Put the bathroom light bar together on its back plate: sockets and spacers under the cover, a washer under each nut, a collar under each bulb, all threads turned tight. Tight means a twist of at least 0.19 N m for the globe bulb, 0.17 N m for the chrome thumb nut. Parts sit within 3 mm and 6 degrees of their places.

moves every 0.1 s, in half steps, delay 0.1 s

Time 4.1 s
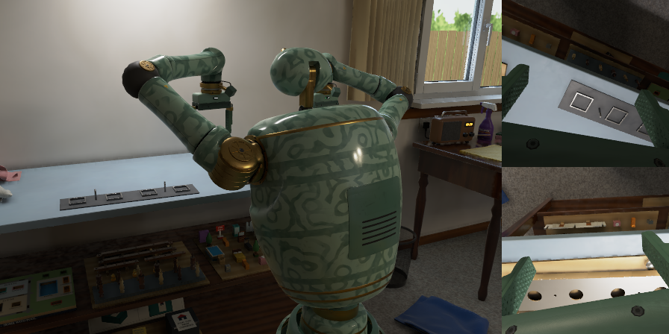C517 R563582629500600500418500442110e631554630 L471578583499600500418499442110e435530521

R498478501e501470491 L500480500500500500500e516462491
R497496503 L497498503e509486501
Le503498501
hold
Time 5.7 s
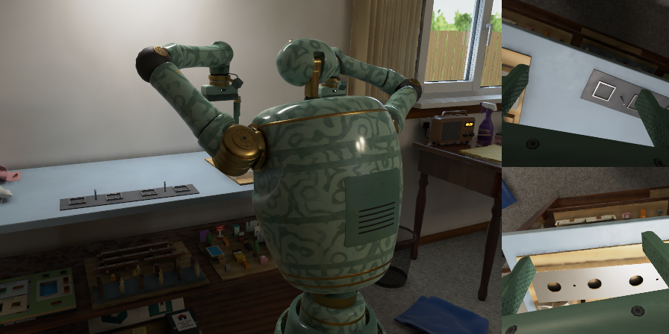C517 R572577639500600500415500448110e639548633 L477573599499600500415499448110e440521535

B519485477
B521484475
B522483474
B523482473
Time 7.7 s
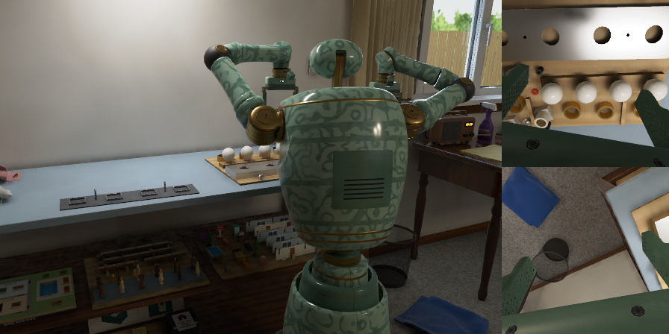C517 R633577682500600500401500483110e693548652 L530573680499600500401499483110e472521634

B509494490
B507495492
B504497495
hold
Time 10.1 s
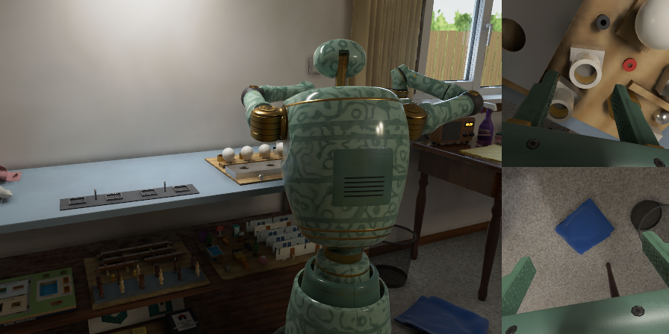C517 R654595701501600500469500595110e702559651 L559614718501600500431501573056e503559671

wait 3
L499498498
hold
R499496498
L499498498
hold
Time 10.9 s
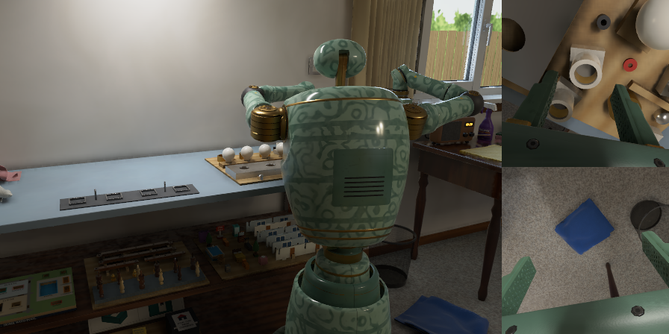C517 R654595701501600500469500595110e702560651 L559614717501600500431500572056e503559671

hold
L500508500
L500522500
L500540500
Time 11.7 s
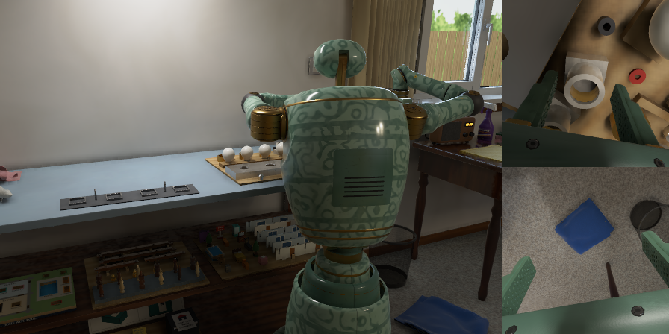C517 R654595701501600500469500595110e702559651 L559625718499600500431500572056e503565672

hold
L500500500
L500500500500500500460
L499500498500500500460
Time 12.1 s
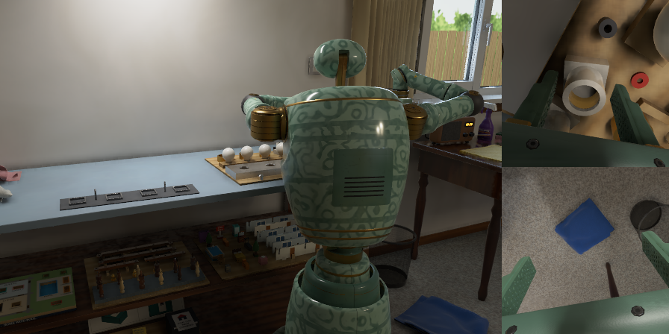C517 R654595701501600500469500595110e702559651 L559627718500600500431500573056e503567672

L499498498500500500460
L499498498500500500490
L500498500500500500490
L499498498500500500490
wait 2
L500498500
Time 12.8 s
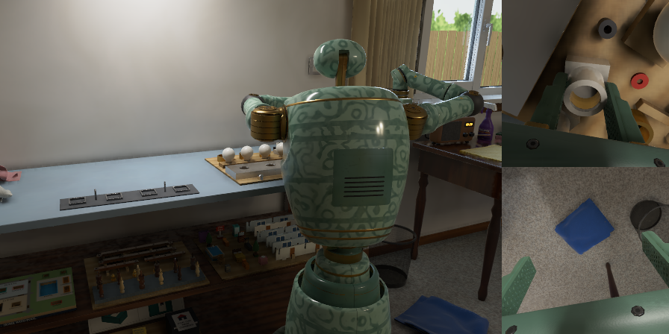C517 R654595701501600500469500595110e702559651 L559627718499600500431500573037e503567672

hold
hold
L501482497
L499460498
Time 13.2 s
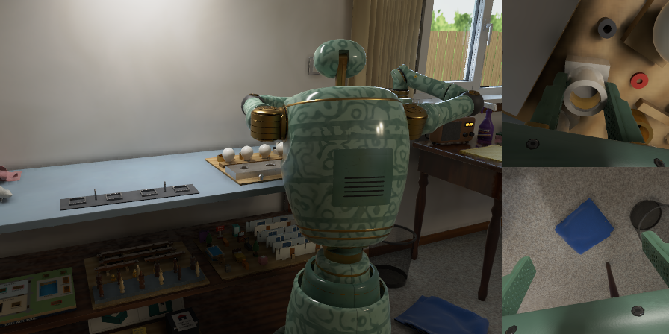C517 R654595701501600500469500595110e702559651 L559627718499600500431500573037e503567672

L494428495500498500500
L487402492500494500500
L474394483500492500500
L454406473500490500500
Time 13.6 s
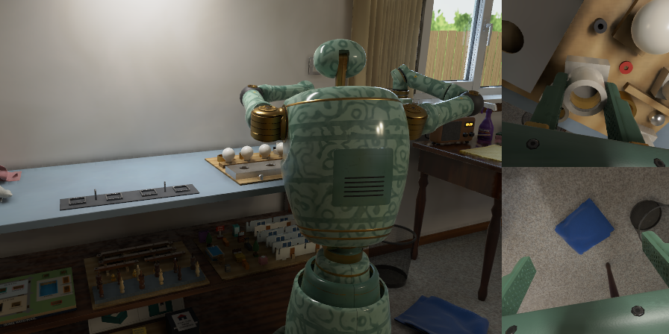C517 R654595701501600500469500595110e702559651 L557610717500600500429500571037e502559671

L428442457500486500500
L406474448498482501500
L393492439498482501500
L387498435498482501500
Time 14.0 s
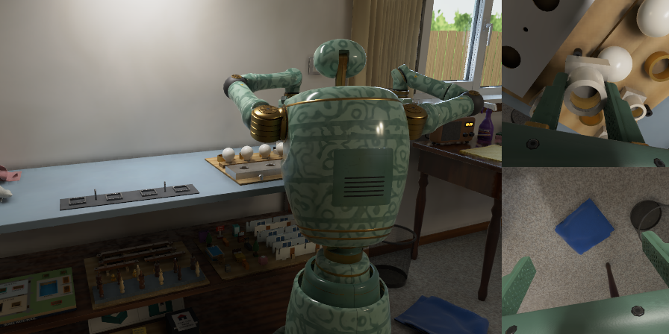C517 R654595701500600500469500595110e702560651 L541600708500600501422499562037e486549664

L389500432498482501500
L389500432498480501500
L389500432498480501500
L388500430498482501500
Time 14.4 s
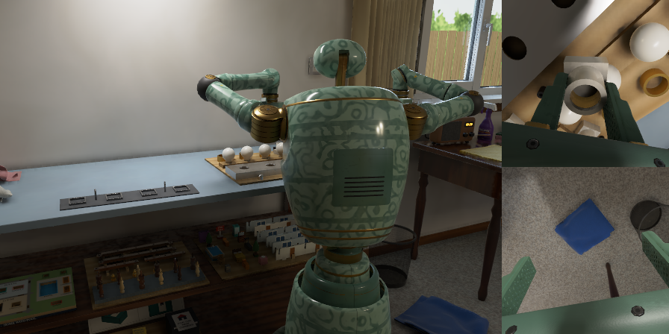C517 R654595701500600500469500595110e702560651 L517599694500600501414500551037e464548649

L389500432498482501500
L390500430498480501500
L392500429499480503500
L391500427499482503500
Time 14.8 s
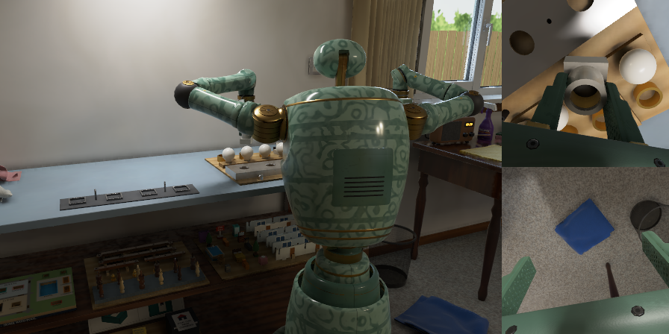C517 R654595701500600500469500595110e702560651 L494600679500600501408500539037e447551628

L391500427498482501500
L393500425498482501500
L395500424498480501500
L395500424498480501500
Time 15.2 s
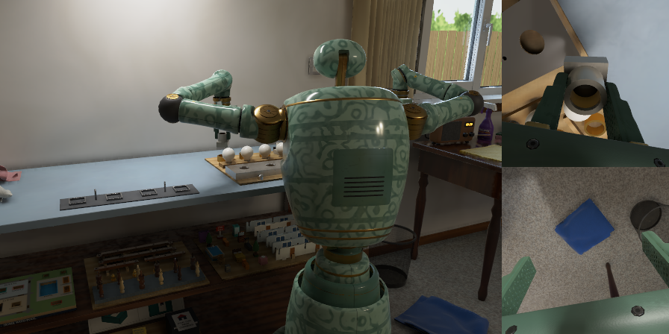C517 R654595701500600500469500595110e702560651 L471599663500600501403500526037e438560604

L396502423499482503500
L396502421499482503500
L397500419498480501500
Re501500502 L397500419498480501500e519520419
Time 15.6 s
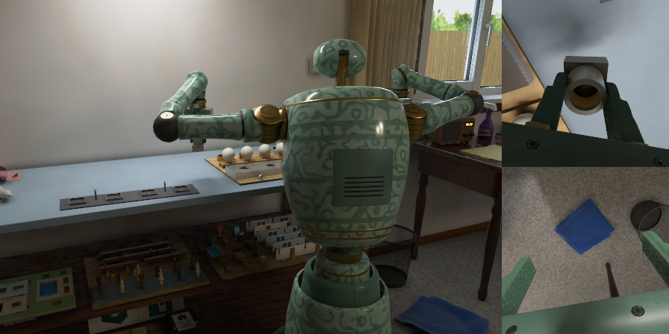C517 R654595701500600500469500595110e702560651 L452600649500600501401500514037e438572583

Re501500502 L399500418499482503500e523500419
Re501500502 L398500415499482503500e525488425
L400500416499480503500e525484433
L401500418499480503500e524478444
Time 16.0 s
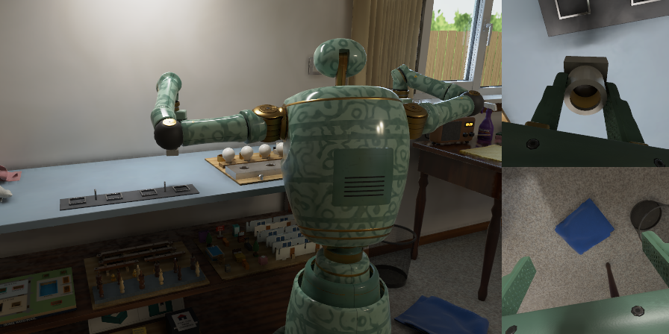C517 R654595700501600500469500595110e702560651 L428600629500600500400500499037e442574566

L402498415501480502500e523472453
L402498413500482500500e518470465
L402498413501482502500e511478480
L402502413499482503500e503494495
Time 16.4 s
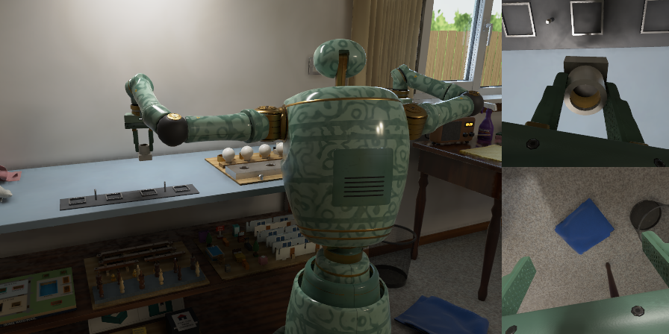C517 R654594701501600500469500595110e702560651 L410600614501600501401501487037e447568556

L412514419499484503500e499512503
L424534431499488503500
L445566450499490503500
L467592468
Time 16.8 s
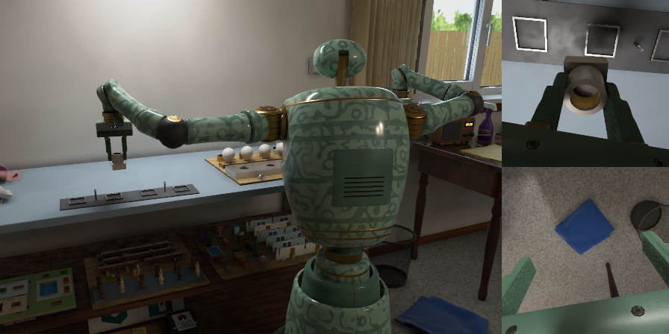C517 R654595701501600500469500595110e702560651 L390605596501600501403501475037e447570556

L484586482e506544494
L493562492501498502500
R502500499 L497534499
L499514498
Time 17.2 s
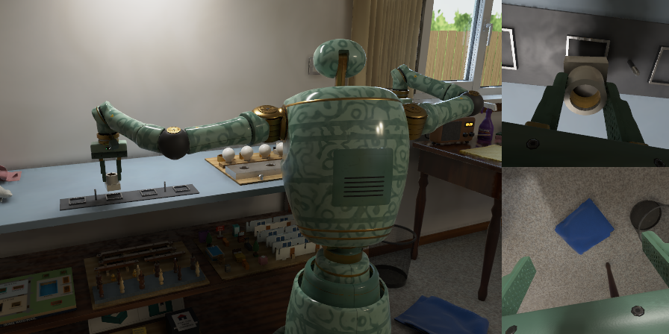C517 R654594700501600500469500595110e702560651 L386621593500600501404500473037e448578556

L499506498
hold
L502502499
L502500499
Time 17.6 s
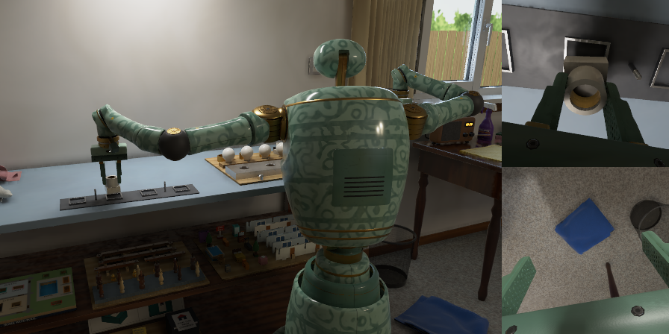C517 R654595701501600500469500595110e702560651 L386623593499600501404500473037e448579556

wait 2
L501500497500502500500
L504502492497504499500
L505502490497506499500
L505504490498508501500
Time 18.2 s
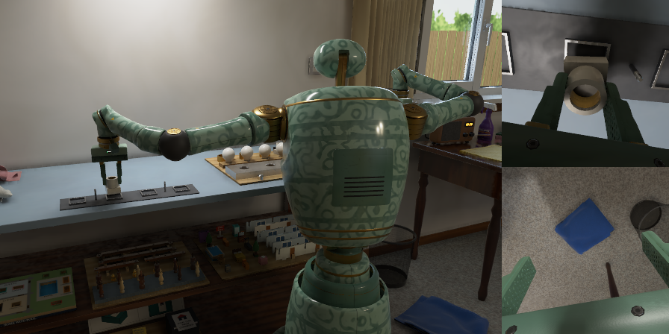C517 R654595701501600500469500595110e702560651 L387623593500600500403500474037e448579555

L504506492500510500500
L503508495500508500500
L501510497
L501510497498502501500
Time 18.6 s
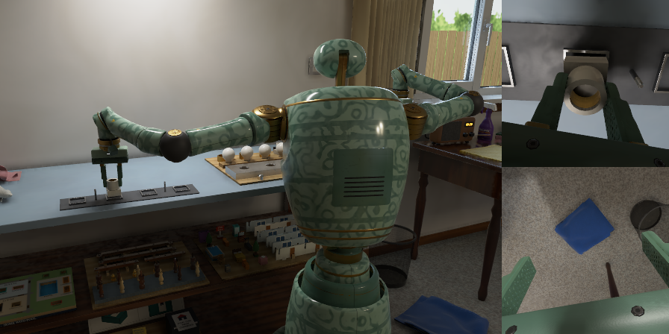C517 R654595701501600500469500595110e702560651 L388625591500600499402500480037e449580554

L501510497
L500508500
L500504500
hold
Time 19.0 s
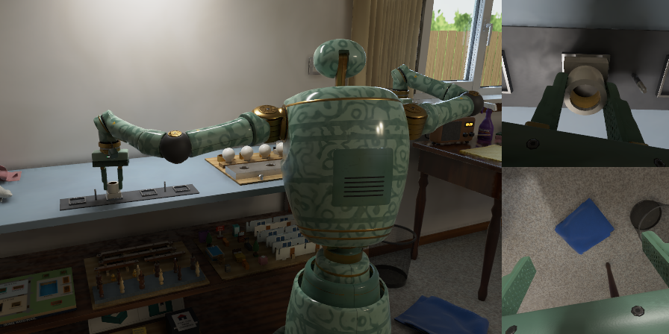C517 R654595701501600500469500595110e702560651 L388627591500600498402499481037e449580554

hold
L500500500500500500513
hold
hold
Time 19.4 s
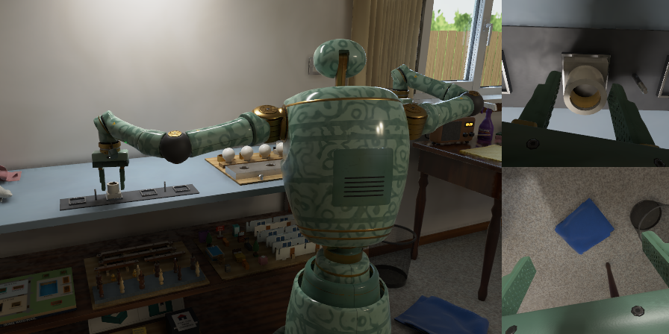C517 R654595701501600500469500595110e702560651 L388627591500600498402499481050e449580554

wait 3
L501480497
L502460499e500492500
L506436505e497482503
L516422516500502500500
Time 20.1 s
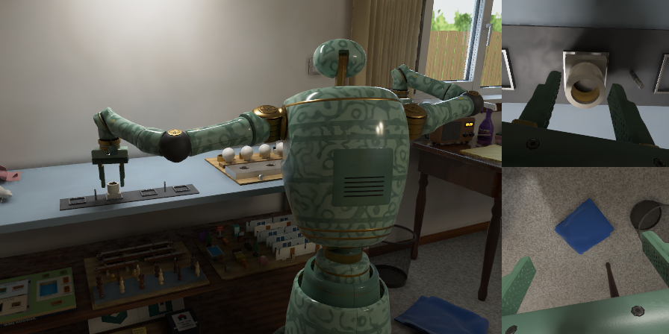C517 R654595701501600500469500595110e702560651 L388623591500600498402499481050e449579554

L542438541499506498500
L569464566499512498500
L584484583500520500500e503488495
L593494590500528500507e497498505
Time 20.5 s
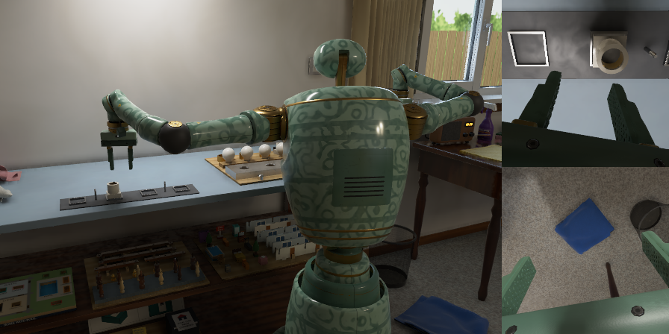C517 R654595701501600500469500595110e702560651 L396611599500600498401499485050e449573553

L596500592501532497500e489496518
L598502593501532496500e484492528
L599502590501532497500e479490540
L599502589499534498500e476492550
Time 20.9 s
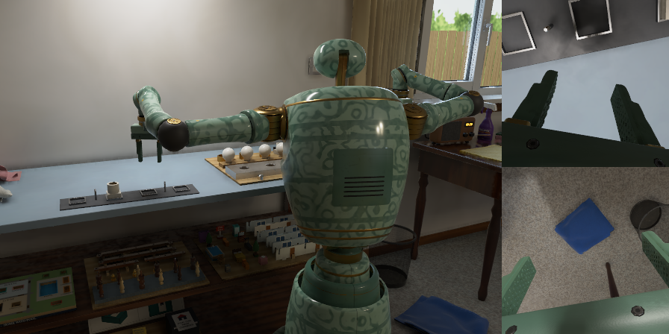C517 R654594701501600500469500595110e702560651 L413610617499600499400499504057e447571556

L599500590499534498500e474492556
L601500588501534497500e473494567
L603500587501534497500e473496582
L602498585501534497500
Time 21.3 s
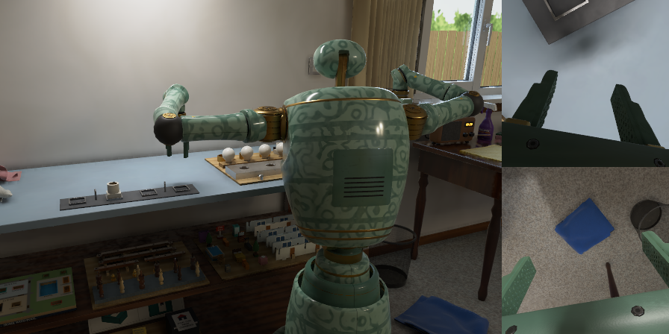C517 R654595701501600500469500595110e702560651 L437610639499600498405500532057e441570569

L604500585501534497500
L605500582501534497500
L609500581501534497500
L609500579501532497500
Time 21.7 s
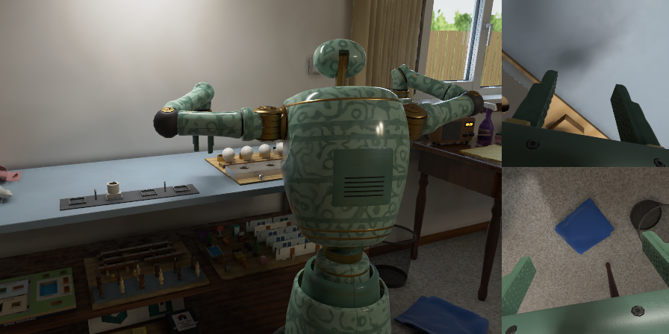C517 R654595701501600500469500595110e702560651 L456610655499600498414500552057e437569590

L608500577500532500500
L609498575502534499500e529492627
L613498574501534497500e538490622
L612498572501534497500
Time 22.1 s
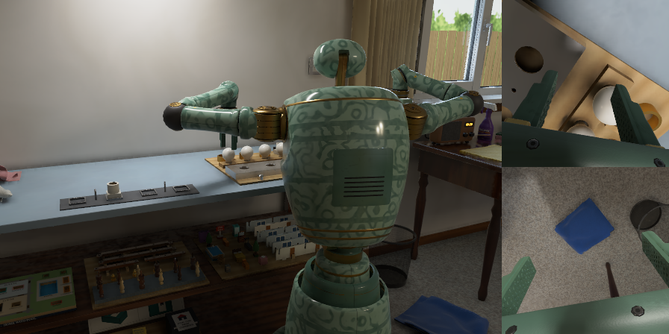C517 R654595701501600500469500595110e702560651 L482610674499600498432501573057e440568617

L614500571501534497500
L616500569502534499500
L617500566502534499500
L616498564502534499500
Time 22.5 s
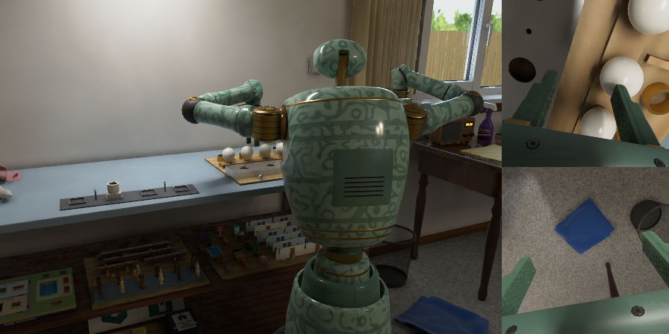C517 R654595701501600500469500595110e702560651 L503610687500600498450501586057e453567642

L616500564501534497500
L618500564503534497500e604514577
L618500562503532497500e611516568
L620498561504532499500e621512559
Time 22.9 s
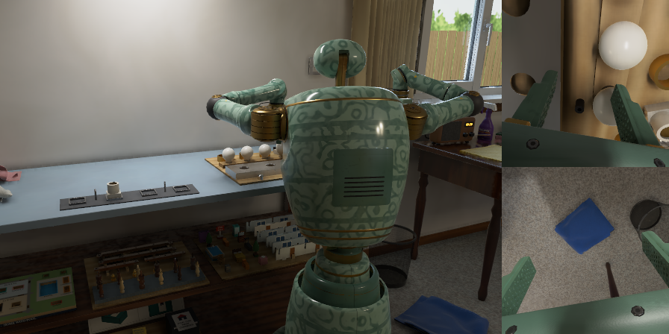C517 R654595701501600500469500595110e702560651 L531610703500600498476501597057e474568661

L621500559502530499500
L619500559502528499500
L617506558504520499500
L607514553504512499500
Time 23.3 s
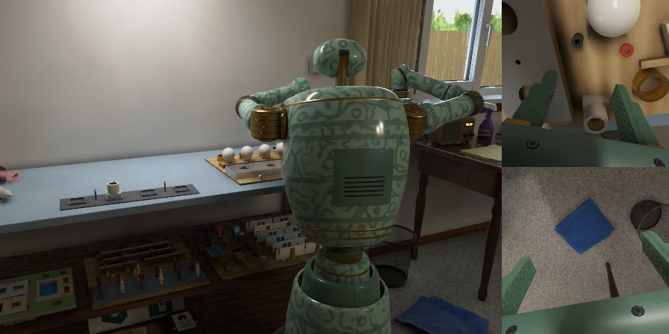C517 R654595701501600500469500595110e702560651 L556610716500600498498502600057e501569672

L576530535504506499500
L541540519
L516530510
L504514505
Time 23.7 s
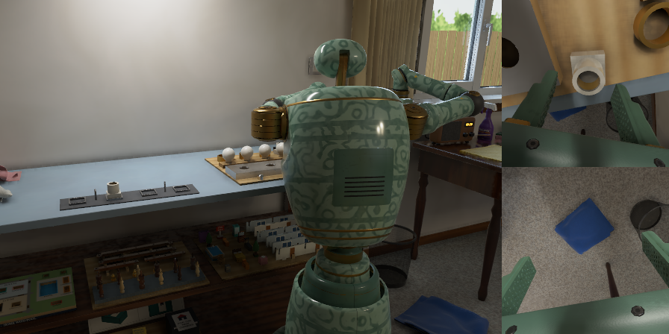C517 R654595701501600500469500595110e702560651 L572615723500600498504502600057e523572672

hold
hold
hold
L500514500
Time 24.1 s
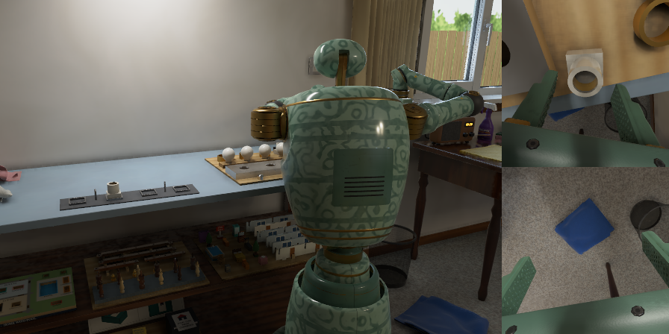C517 R654595701501600500469500595110e702560651 L574618724500600500504500600057e524573672

L502528499
L502538499
L502538499
L500526500
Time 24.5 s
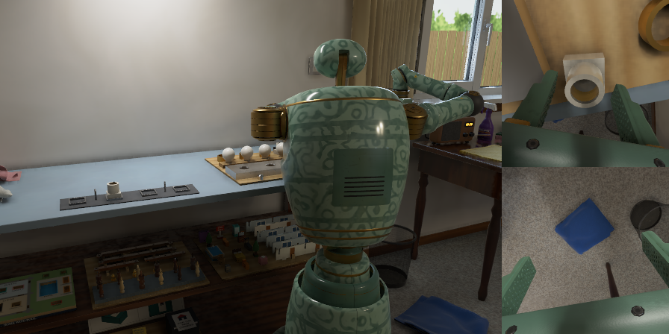C517 R654595701501600500469500595110e702560651 L574624724500600500504500600057e524576672

L500512500
L499504498
L499500498
hold
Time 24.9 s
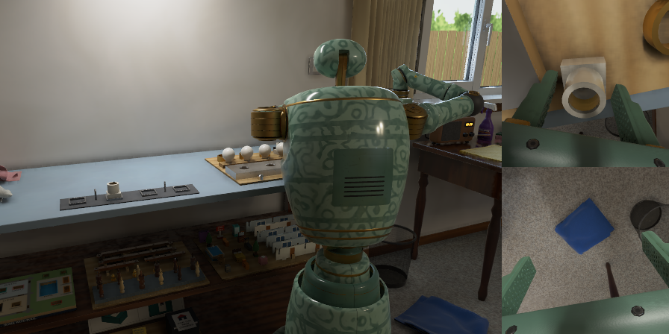C517 R654595701501600500469500595110e702560651 L574627724500600500504500600057e524578672

L500498500500500500460
L500498500500500500460
L499498498500500500460
L499498498500500500490
